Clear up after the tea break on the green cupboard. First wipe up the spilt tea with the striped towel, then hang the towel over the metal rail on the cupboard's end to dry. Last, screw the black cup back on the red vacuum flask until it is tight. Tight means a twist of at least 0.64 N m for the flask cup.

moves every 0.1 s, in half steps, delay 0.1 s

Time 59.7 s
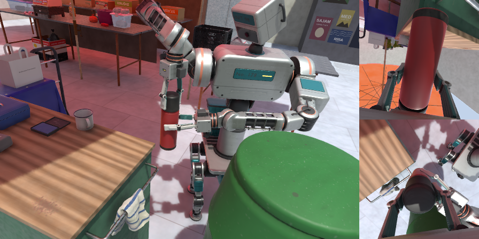C530 R499606468499600503571499571071e466529543 L498630468401514501499500400071e647615475

L501498504503500501540
R502496499495498498500 L502500499503500501540
R502496499492498496500 L502500499503500501540
R501494502490500497500 L501498502503500501539
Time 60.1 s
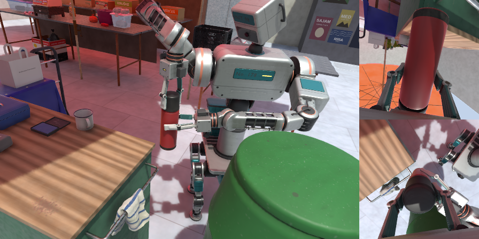C530 R499606468500600501570499571071e466529543 L498630468401514501499500400080e647616475

L503498503
R501494502500500500500 L519498500
R500494500 L537496498
R485494499 L557490500
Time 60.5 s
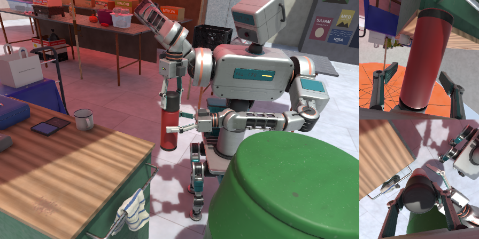C530 R499606468501600498570501571071e464531546 L500630468401513501499501400111e648616475

R467494496 L572486501498498501500
R440498493 L580486500
R421500491 L580486500
R403500489 L570488501501500502500
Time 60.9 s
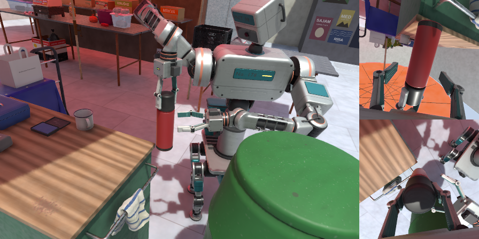C530 R492606467501600499570500571071e462532547 L512628468401513499501501400112e659624475

R394500488 L556490502501500502500
R390500487 L535496503
R387502486
R390500487
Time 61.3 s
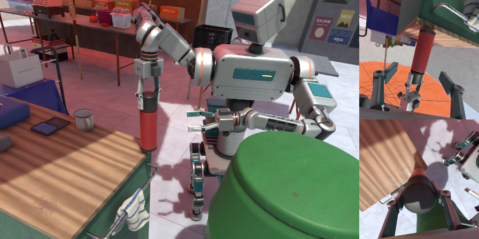C530 R474607465502600499570500572071e459536549 L521626468401513499501501400111e670627474

R397500489
R416498491
R436498492e491514492
R460502495e490514495
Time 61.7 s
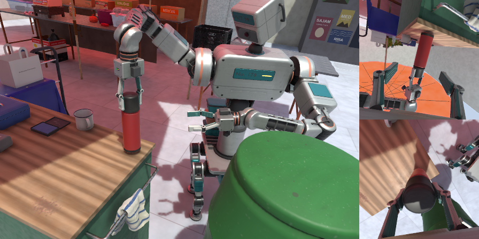C530 R457608463501600499570500571071e458538549 L522626468401513499501501400112e670626474

R475508496e492512496
R489512498
R497512499
R503508501
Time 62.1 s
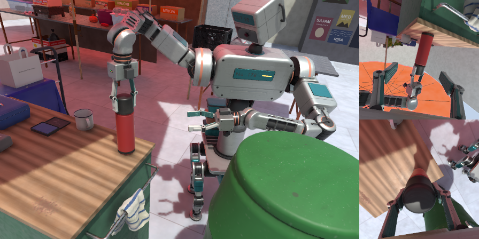C530 R452610462501600498570501571071e456540548 L521626468401513499501501400112e670626474

hold
L500500500
hold
hold
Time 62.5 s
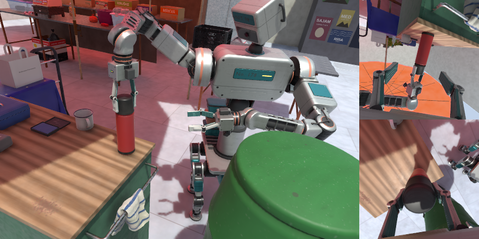C530 R452610462500600498570501571071e456540548 L522626468401512499501501400112e670626474

R500510500499500498537
R498508501
hold
R500496500500500500500
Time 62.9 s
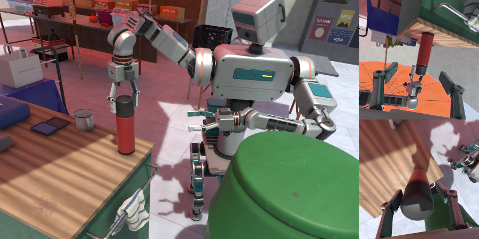C530 R452612462501600498570501571104e455541548 L522626468401513499501501400111e670626474

R503480501
R502460499
R500436500
R501418502
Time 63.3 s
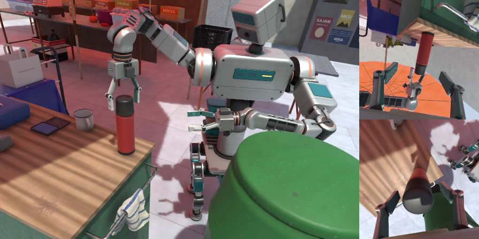C530 R452607462501600498570501571108e456540548 L522626468401512499501501400111e670626474

R508410510497500503500
R519410523492500507500
R536424543484500514500
R550440559479502518500
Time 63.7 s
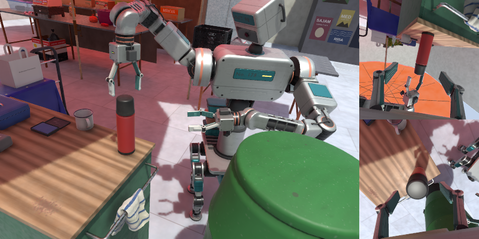C530 R454592465498600495570505571108e462533550 L522626468401512499501501400111e670626474

R549458557479502518500
R536472545484500514500
R519486525492500507500
hold
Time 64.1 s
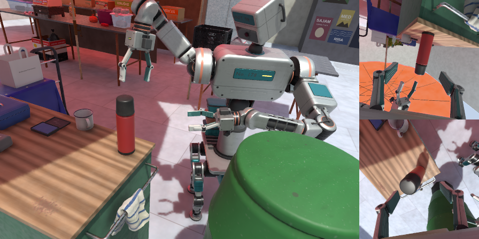C530 R462585474488598483569521569108e464531567 L522626468401512499501501400111e670626474

R503500503500500500500
R500500500
R500500500
hold
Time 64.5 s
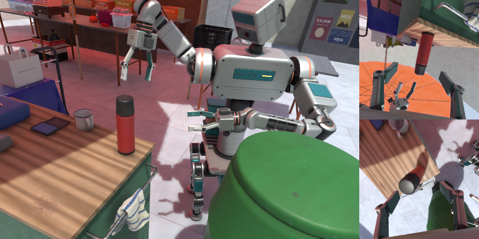C530 R462584475487598482569521569108e464532570 L522626468401512499501501400112e670626474

hold
hold
R499500498
hold
hold
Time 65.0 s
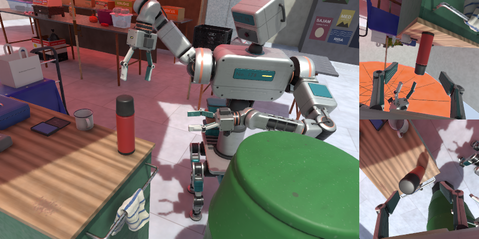C530 R462584474487598483569521569108e464532569 L522626468401512499501501400111e670626474

hold
hold
hold
hold
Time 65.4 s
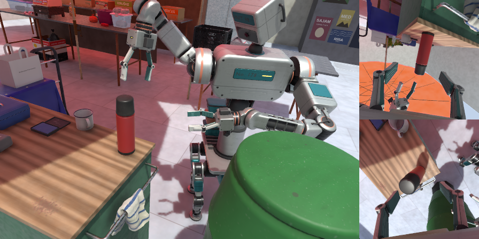C530 R462584474487598483569521569108e464532569 L522626468401512499501501400111e670626474

hold
hold
hold
hold
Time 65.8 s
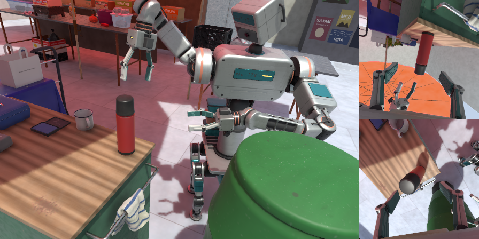C530 R462584474487598483569521569108e464532569 L522626468401512499501501400111e670626474

done
